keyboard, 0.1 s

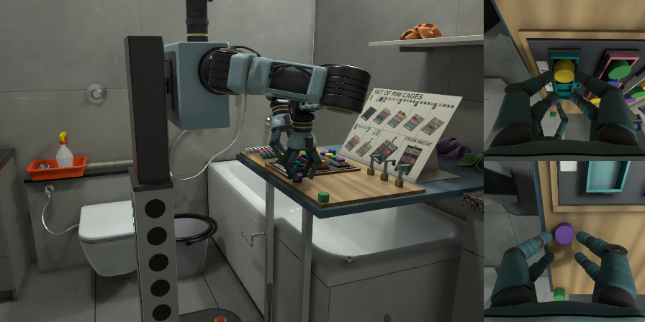R 177 338 1118, 0 100 0, 94 0 34, 33, tips 19 -25 131, 19 25 131, -19 24 131, -19 -25 131. L 157 313 1301, 14 91 -40, 94 0 34, 26, tips 19 21 131, 19 -21 131, -19 -16 130, -19 16 130. Base. Camera 380, 0 26 97, 100 0 0

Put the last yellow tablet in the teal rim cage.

R> d1 f1 x8 thumb 0 3 0 index 0 -2 0 middle 0 -3 0 ring 0 3 0 L> f1 s1 x1 thumb 0 3 1 index 0 -5 1 middle 0 -2 1 ring 0 2 1
